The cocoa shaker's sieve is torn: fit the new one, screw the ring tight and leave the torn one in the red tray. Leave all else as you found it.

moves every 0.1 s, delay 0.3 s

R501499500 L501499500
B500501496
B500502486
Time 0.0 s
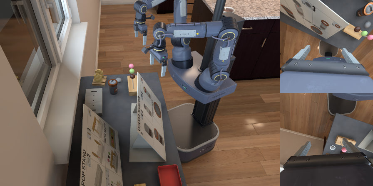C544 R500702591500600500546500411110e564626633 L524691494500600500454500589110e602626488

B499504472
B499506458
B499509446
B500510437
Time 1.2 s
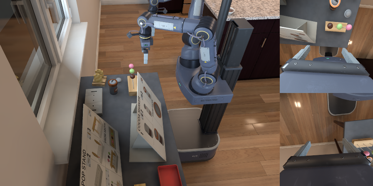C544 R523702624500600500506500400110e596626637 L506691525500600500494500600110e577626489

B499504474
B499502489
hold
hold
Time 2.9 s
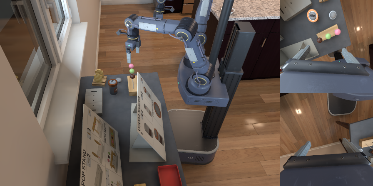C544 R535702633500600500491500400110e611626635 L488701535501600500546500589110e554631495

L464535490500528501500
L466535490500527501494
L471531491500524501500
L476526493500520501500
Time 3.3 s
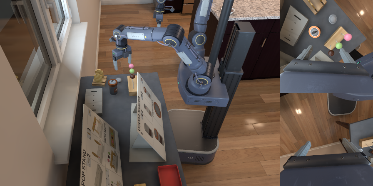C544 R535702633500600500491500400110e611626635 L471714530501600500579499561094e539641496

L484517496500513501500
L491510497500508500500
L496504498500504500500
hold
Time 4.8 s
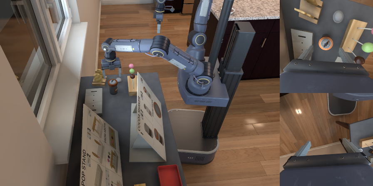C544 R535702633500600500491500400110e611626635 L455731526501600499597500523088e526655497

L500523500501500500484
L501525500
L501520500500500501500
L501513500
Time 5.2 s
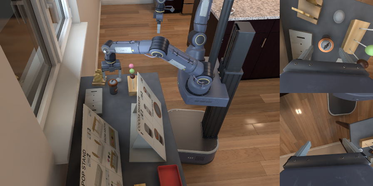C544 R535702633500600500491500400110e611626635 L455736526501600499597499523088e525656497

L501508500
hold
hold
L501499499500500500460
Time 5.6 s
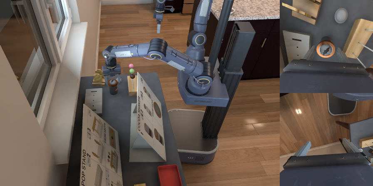C544 R535702633500600500491500400110e611626635 L455744527500600500597500523072e523659497

L501499499500500500460
L501499500500500500460
L501499500
L501499500500500500460
L501499500500500500490
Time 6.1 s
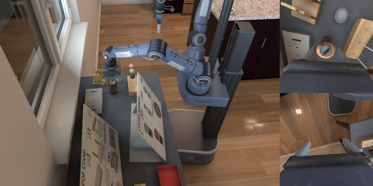C544 R535702633500600500491500400110e611626635 L455745527500600500597500523070e523659497

L501499500500500500490
L501499499500500500490
hold
hold
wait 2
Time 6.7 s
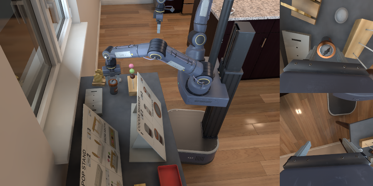C544 R535702633500600500491500400110e611626635 L455745527501600500597500523061e523660497

hold
R501501498500502499500 L501494500500501500500
R501503496499504498500 L501487500500503500500
R500506492498507497500 L501472500500506501500
R500508489497510496500 L502459500500510500500
R501512485495514494500 L503449502500514500500
R501515483494517493500 L505446503500516500500
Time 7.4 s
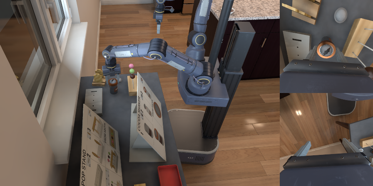C544 R535703632502600499488499401110e610626635 L455742527501600500598499521061e523659497

R500517481494519492500 L508444503500516500500
R499517479494520491500 L511445504500516500500
R499517478493520491500 L515448507500517500500
R499517479493520491500 L520453509500518500500
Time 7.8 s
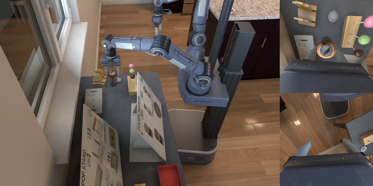C544 R534708626509599492469495405110e604626634 L456723527500600500600500502061e527653497

R499518479494520491500 L528459512500518500500
R499517478494520491500 L534468515500518500500
R499517478493521491500 L541478518500519500500
R498517479493520492500 L544489519500519499500
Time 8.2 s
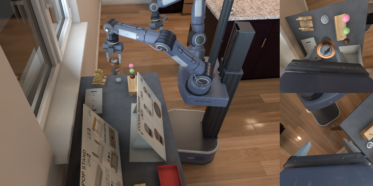C544 R533715618518596478442493419110e594626633 L462701530500600500597500477061e533646498

R498517478492519492500 L546495521501519499500
R498517478490519493497 L547498522501519500500
R497516478488518494500 L548499521500519500500
R496515477487516496493 L547501521500519500500
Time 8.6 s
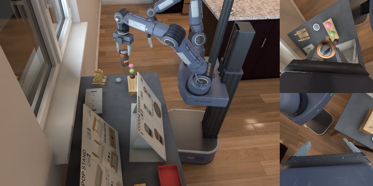C544 R532723609522590464420496441110e585627632 L478692537500600499587500452061e543638495

R495516477485515497500 L544508520500519499500
R496516477483515499496 L541516518500518499500
R495515477481515499500 L536527516500518499500
R495514477481515499497 L530537513500518500500
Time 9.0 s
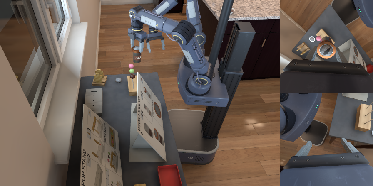C544 R531730599518581444407496464103e577629632 L497692547500600500570500429061e553632492

R495515477482515499500 L522545509500518500500
R495514478482514500496 L515548506501517500500
R494514479482514500500 L511551504501517500500e480511502
R494514479482515499496 L509554503500517500500
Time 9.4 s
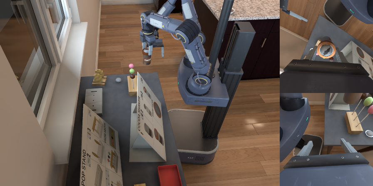C544 R528737589506563422401493487096e568635637 L512703554500600499549499413061e556631491

R495514480483514499500 L506552501500515500500
R495513482483513500500 L504548500500513500500
R496510484486511500500 L502539500500509500500
R497507488489509499500 L501527500500505500500
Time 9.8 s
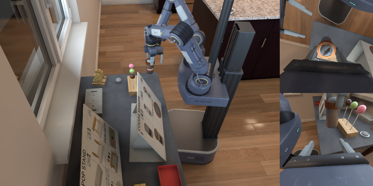C544 R526743580488541409401494510088e557646645 L517725556500600500525500403061e549635492

R499505491492507499500 L501516499
R500503495495504500497 L501507499
R500501497498502501497
R500500499500501500497
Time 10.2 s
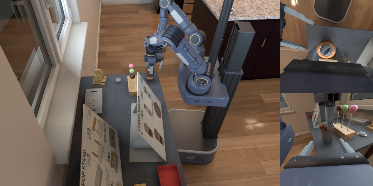C544 R523748574474521406404499527088e548662653 L518743556501600499511499401061e540640496

R501500499500500500500
hold
hold
hold
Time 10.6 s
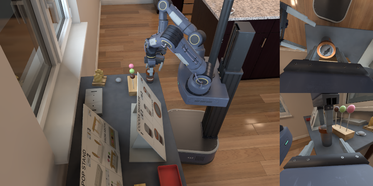C544 R523749573469517406405500531086e546666655 L518745556500600499511499401061e539641496

hold
hold
R501499499
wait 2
R500499496
R498500491
R495503483
R492504476500500500488
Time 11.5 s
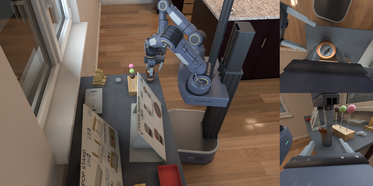C544 R523749572470517406405500531085e546666655 L518745556500600499511499401061e539641496

R491505471
R491505470500500500483e481511482
R492504474e484509484
R494503479
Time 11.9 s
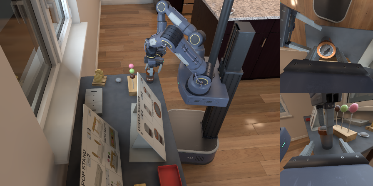C544 R521750566470517406405500531085e542669652 L518745556500600499511499401061e539641496

R497502487 L501500500500501500500
R499501493
hold
R500499499
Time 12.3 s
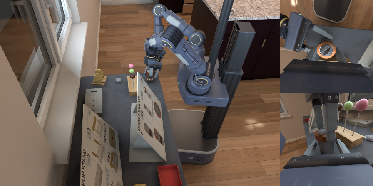C544 R517752555470517406405500530068e536673646 L518745556500600500511499401061e539641496

R500499500500500500460
R501499500500500500460
R501499500500500500460
R501499500500500500460
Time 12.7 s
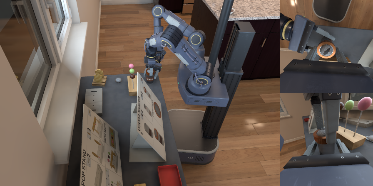C544 R516753553470517406405500531068e535674645 L518745556500600499510499401061e539641496

R500499500500500500490
R500499500500500500490
R501499500500500500490
hold
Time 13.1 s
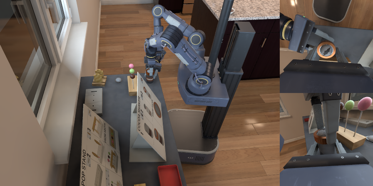C544 R517753553470517406405500530053e535674645 L518745556500600499510499401061e539641496

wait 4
R500500499 L501500499500488500500
L501500499500475500500
R500501500 L501499500500460500500
L501499500500449500500
L501499500501444500500
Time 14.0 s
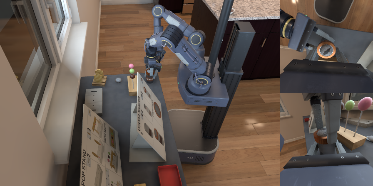C544 R517753553471517406405500530053e535674645 L518745556500600499522499402061e540640497

L501499499501442500500
L501499499500442500500
L501499499500442500500
L501499499500442500500
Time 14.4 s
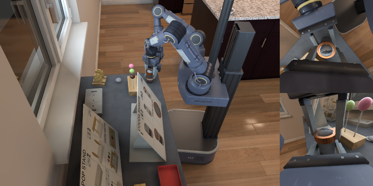C544 R517753553471517406405500530053e535674645 L518744556500600500581499442061e543637501

L502499499500443500500
L502499499500443500500
L502499499500443500500
L502499499500443500500
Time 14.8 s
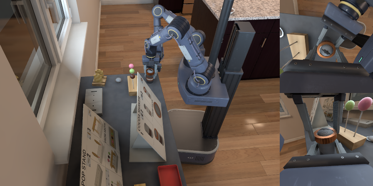C544 R517753553471517406405500530053e535674645 L518744556501600500598499522061e548634506

L502499499500443500500
L502499499499443500500
L502499499499443500500
L502499499500442500500
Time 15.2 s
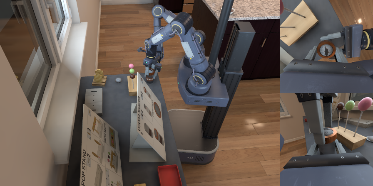C544 R517753553471517406405500530053e535674645 L518744556500600500549500587061e553631512

L502500499500443500500
L502500499500443500500
L502499500499442500500
L502499500499442499500
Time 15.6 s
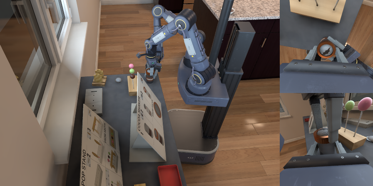C544 R517753553471517406405500530053e535674645 L518744556500600500468500595061e558630518

L502500500500447499510
L502500499500467500509
hold
hold
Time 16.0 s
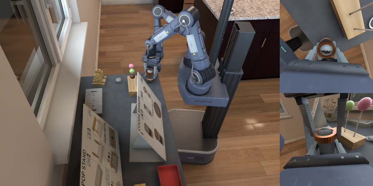C544 R517753553471516406405501530053e535674645 L518744556500600500408500539061e563629526

hold
hold
R501501500 L501500500500504500500
L501500500500523500500
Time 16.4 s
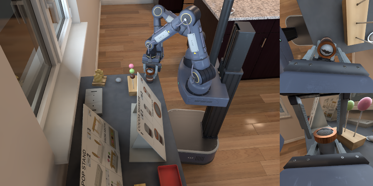C544 R517753553470517406405501530053e535674645 L518744556500600500402500521071e565629529

L500499499500544500500
L500499499500555500500
L501499500500556500500
L501500500500557500500
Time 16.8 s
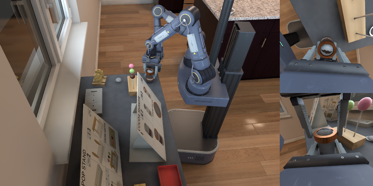C544 R517753553470517406405500530053e535674645 L518744556500600500409500542070e564629528

L501499499500556500500
L501499499500558500500
L501499499500556499500
L501500499500557499500
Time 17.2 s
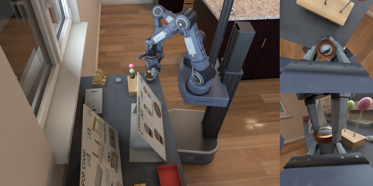C544 R517753553470517406405500530053e535674645 L518744556500600500471500596070e559629520

L500500500500556500500
L501500500500557500500
L501499500500557500500
L501499499501557500500
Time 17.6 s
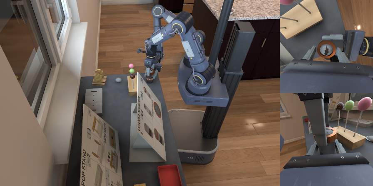C544 R517753553470517406405500530053e535674645 L518744556501600500551500586070e554631513

L501499499501556500500
L501500499500557500500
L501500500500557500500
L501500500500557500500
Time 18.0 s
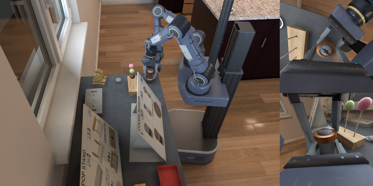C544 R517753553470517406405500530053e535674645 L518744556500600500598500520070e549633507

L501500500500557500500
L501500500500557500500
L500499499500557500500
L500499499501556500500
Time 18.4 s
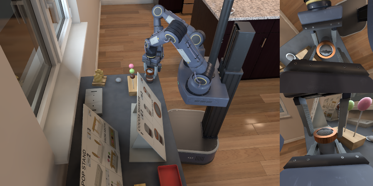C544 R517753553470517406405500530053e535674645 L518744556500600500580499440070e544636501

L501500500501553500500
L501500500500533500500
L501499500500513500500
hold
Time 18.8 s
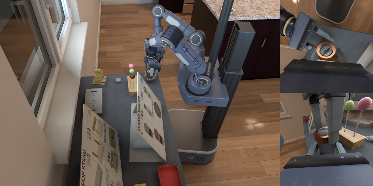C544 R517753553470517406405500530053e535674645 L518744556501600500510500401070e540640496

L501500499500500501460
L501500499500500501460
L501499500500500500460
hold
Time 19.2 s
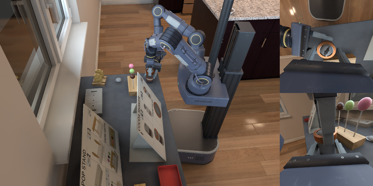C544 R517753553470517406405500530053e535674645 L518744556501600500489500401070e538642494

L501500500500500500460
L501500499500500500490
L501500499500500500490
L501500499500499500490
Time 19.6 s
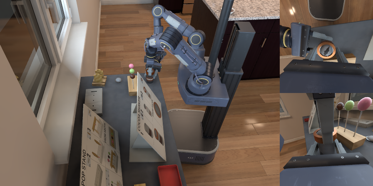C544 R517753553470517406405500530053e535674645 L518744556500600500489500401061e538642494

hold
L501500500500500500500
hold
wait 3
L501500499500477500500
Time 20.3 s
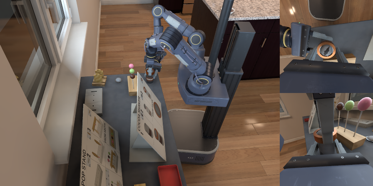C544 R517753553470517406405500530053e535674645 L518744556500600500490500401061e538642495

L501500499500453500500
L501499499500444500500
L501499499500444500500
L501499499500443500500
L501500499500443500500
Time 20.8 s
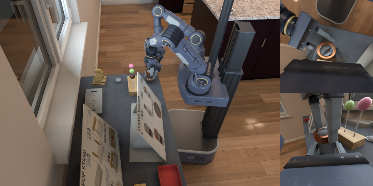C544 R517753553470517406405500530053e535674645 L518744556500600500532500405061e540640496

L501500499500442500500
L501500499500444500500
L501500499500443500500
L502500499500442500500
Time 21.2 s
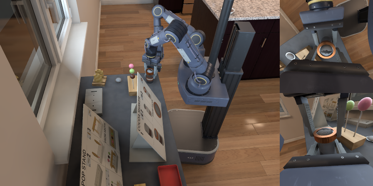C544 R517753553470517406405500530053e535674645 L518744557500600500592500460061e545636501

L502500499500443500500
L502500499500442500500
L502500499500442499500
L502500499500444499500
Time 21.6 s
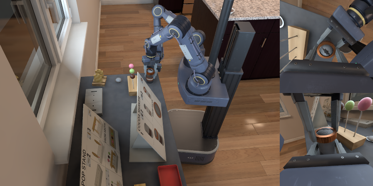C544 R517753553470517406405500530053e535674645 L518744557500600500591500541061e549633507

L502500499500444500500
L503500499500443500500
L503500499500443499500
L503500499500442499500
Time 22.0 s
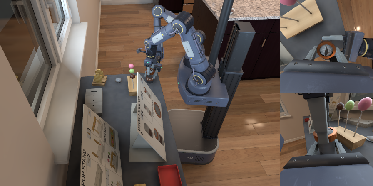C544 R517753553470517406405500530053e535674645 L518744556500600500530500595061e554631513

L502500500500443500500
L502500500500443500500
L502500500500444500500
L502500500500446500510
